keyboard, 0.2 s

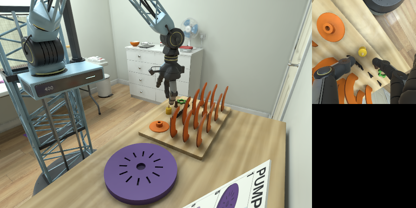R 61 368 793, -1 100 3, -20 -3 98, 44, tips 0 -35 176, 30 125 157, 0 33 178, -30 125 157. Camera 475, -1 46 89, 100 1 0

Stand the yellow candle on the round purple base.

> d1 f11
